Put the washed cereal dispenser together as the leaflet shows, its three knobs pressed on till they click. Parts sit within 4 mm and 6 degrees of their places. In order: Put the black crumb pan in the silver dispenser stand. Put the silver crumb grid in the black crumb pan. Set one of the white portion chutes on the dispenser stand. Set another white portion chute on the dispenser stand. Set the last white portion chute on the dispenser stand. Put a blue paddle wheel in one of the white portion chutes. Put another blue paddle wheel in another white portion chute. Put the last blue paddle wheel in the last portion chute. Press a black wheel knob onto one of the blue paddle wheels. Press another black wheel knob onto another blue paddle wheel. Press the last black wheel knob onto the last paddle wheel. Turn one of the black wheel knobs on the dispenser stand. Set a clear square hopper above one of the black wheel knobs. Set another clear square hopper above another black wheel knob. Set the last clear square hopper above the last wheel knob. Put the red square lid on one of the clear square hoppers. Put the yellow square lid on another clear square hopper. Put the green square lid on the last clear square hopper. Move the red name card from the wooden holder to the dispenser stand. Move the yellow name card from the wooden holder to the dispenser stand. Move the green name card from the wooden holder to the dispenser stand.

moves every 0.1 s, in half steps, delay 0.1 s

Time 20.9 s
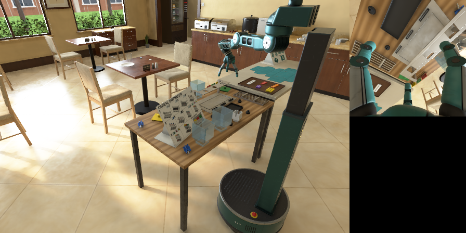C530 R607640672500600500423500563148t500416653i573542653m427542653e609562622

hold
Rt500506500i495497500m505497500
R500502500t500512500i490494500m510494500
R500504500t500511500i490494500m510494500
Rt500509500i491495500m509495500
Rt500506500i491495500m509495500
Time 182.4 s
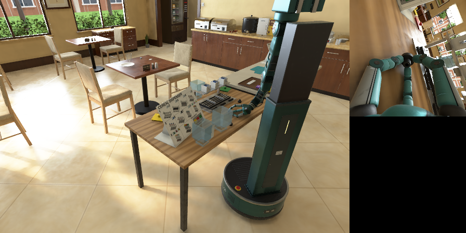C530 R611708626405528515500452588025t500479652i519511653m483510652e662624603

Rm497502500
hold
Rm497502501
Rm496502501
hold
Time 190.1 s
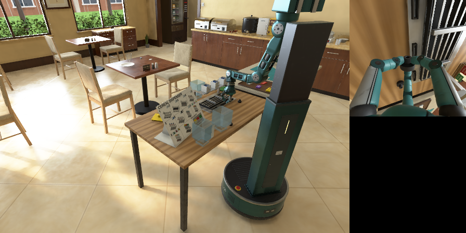C530 R608695658492595529493470595016t500483651i514508651m486508652e647623604

R506454525498560513500i472487481m531483476
R502452520497560514500i472487481m531483476
R499450517494560518500i472487481m531483476
R497448514492560519500i471487481m531483476
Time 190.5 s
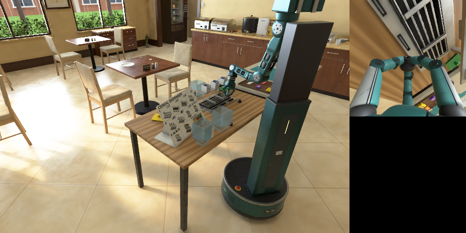C530 R609684663497595530540474588016t500483651i514508651m486508652e649623603

R494450513490560518500i471487481m531483476
R490452511488560519500i471487481m531483476
R486454511486558520500i471487481m531483476
R481460511484558519500i471488481m532483476
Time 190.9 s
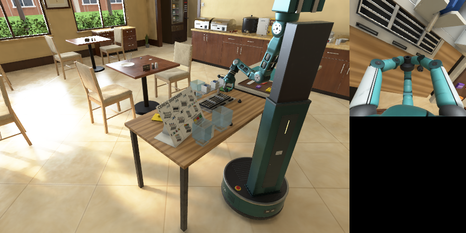C530 R607673666495597524578489562016t500483651i514508651m486508652e651624603

R478464513483556518500i471488481m532483476
R471474518484548516500i471488481m532483476
R468484521486536515500i471488481m532483475
R471496522492520510500i471488481m532483475
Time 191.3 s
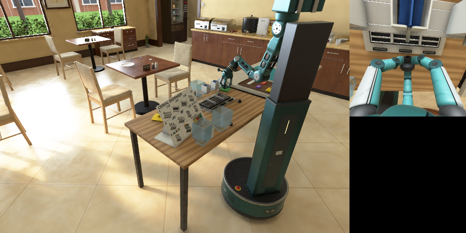C530 R601667669490598514596506527016t500483651i514508651m486508652e651623606

R478506522t499515492i477492487m526486482
R488506514t499514494i479493489m524487484
R496502505i479493489m524487484
Ri479493489m525487484
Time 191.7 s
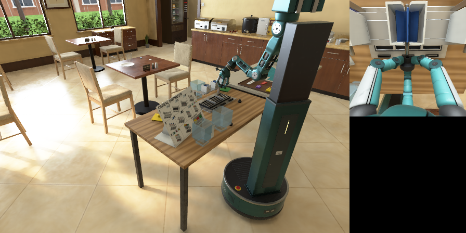C530 R597667673488599512597509522017t500482652i514508652m486508652e648621610

Rt499515493i479493489m525487484
Rt499515493i479493489m525487484
Rt499515493i479493489m525487484
R500500500499500498500t499515493i479493489m525487483
R498500501498500497500t499514493i479493489m525487483
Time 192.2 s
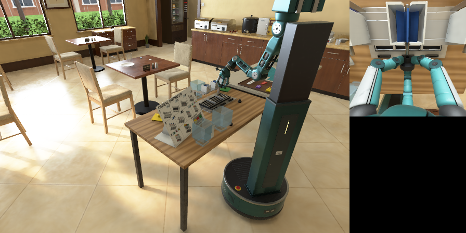C530 R597667673488598512597509522017t500482652i514508652m486508652e648621610

R497500502496500493500t499514493i479493489m525487483
R497500502493500492500t499514493i479493489m525487483
R497500502493500492500t499514493i479494489m525487483
R496500505495498496500t499514493i479494489m525487483
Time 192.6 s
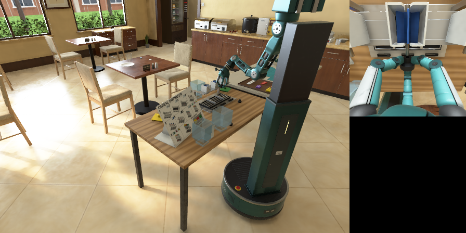C530 R597667673492599509597506522017t500482652i514508652m486508652e647620612

R492500507t499514493i479494489m525487483
R492500507499500498500t499514493i479494489m525487483
R493498509t499514493i479494489m525487483
R493500509t499514493i479494489m525487483
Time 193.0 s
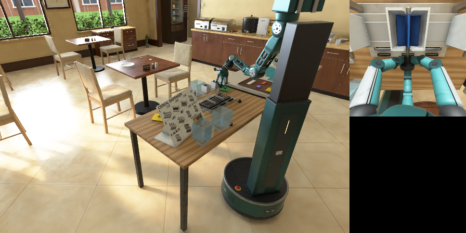C530 R596667674494600507597504522017t500482652i514508652m486508652e645619615

R491500508t499514493i479494489m525486483
R491500508t499514493i479494489m525486482
R493500509t499514493i479494489m526486482
R496500505t499514493i479494489m526486482
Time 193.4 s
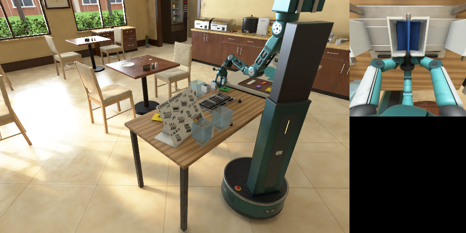C530 R594667676495600507597504522017t500482652i514508652m486508652e643618617

Rt499516492i476492487m528485480
Rt499519490i473491484m531483476
R498500504t499521488i471489481m533482473
Rt499521489i471489482
R501500502t499520489i471489482m532483475
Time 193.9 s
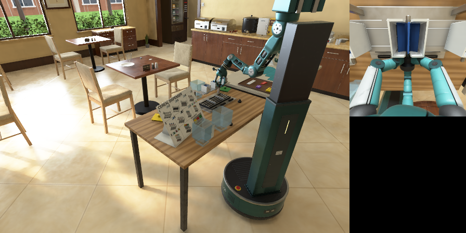C530 R594667676495600506597504522016t500483651i514508651m486508652e643618618

R504500500501498502500t499520489i471490482m532483475
R508500498t499520489i471490482m532483475
R509500495500498500500t499516492i476493487m527485481
Rt499513494i479495490m524487484
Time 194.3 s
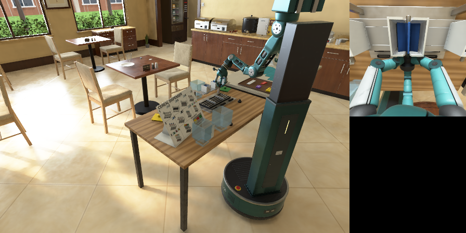C530 R595667676494600507597504523016t500483651i514508652m486508652e644618617

Rt499513494i479495490m526486482
R498500501t499513493i479495489m526486481
R497500502t499514493i479495489m526486481
R494502501512500486500t499514493i479495489m526486481
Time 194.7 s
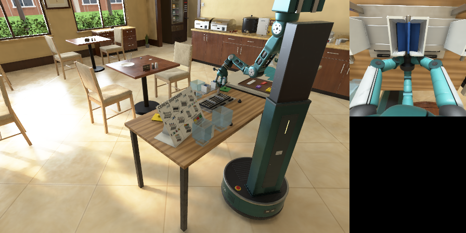C530 R595667676494600507597504524017t500482652i514508652m486508652e644618617

R493502497528500469500t499514493i479495489m526486481
R493502492536500462500t499513493i479495489m527486481
R494502494536500459500t499516492i476493487m529485478
R494504494536500459500t499518491i473492485m531483476
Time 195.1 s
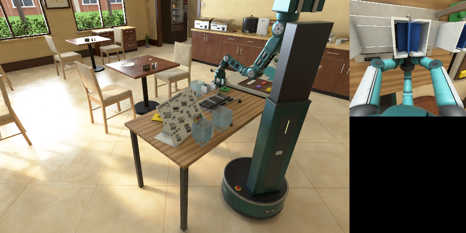C530 R594667676517595527595477522017t500482651i514508652m486508652e641619613

R495504496537500461500t499520489i471490482m534482473
R496504498527500475500t499520489i471490482m534482473
Rt499520489i471490482m532483475
Rt499519490i473491483m531484476
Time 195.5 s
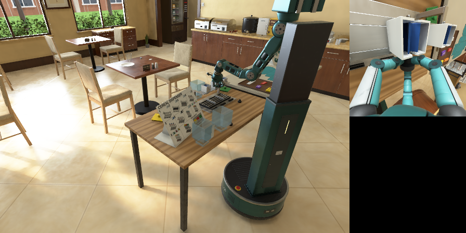C530 R594668676537580546586452514016t500483651i514508652m486508652e636620607

Rt499516492i475493486m528485479
Rt499511495i483494492m522489486
Rt500505498i492498497m510495495
Rt500500499i499500500m501500500
